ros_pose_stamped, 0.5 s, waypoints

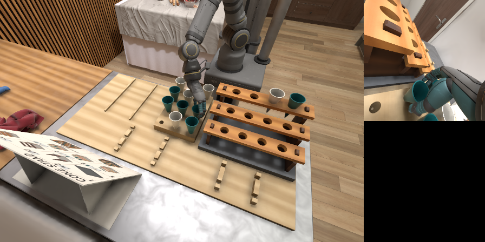R 468 -34 115, 0 0 -100, 77 64 0, 58, tips 13 4 105, 17 74 105, 3 74 106. Base. Camera 955 96 636, -59 -24 -77, -39 92 1
pose: {position: {x: 0.4685, y: -0.0340, z: 0.1152}, orientation: {x: 0.424, y: 0.906, z: -0.001, w: 0.001}}
gripper: {position: 0.0576}
thumb: {thumb_x: 0.0130, thumb_y: 0.0038, thumb_z: 0.1047}
index: {index_x: 0.0174, index_y: 0.0739, index_z: 0.1053}
middle: {middle_x: 0.0031, middle_y: 0.0742, middle_z: 0.1055}
base: {forward: 0.0000, left: 0.0000, turn_left: 0.000}

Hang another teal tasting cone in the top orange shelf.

pose: {position: {x: 0.4685, y: -0.0340, z: 0.1152}, orientation: {x: 0.420, y: 0.907, z: 0.003, w: -0.002}}
gripper: {position: 0.0408}
thumb: {thumb_x: 0.0132, thumb_y: 0.0106, thumb_z: 0.1047}
index: {index_x: 0.0173, index_y: 0.0638, index_z: 0.1053}
middle: {middle_x: 0.0031, middle_y: 0.0641, middle_z: 0.1056}
base: {forward: 0.0001, left: -0.0005, turn_left: 0.000}
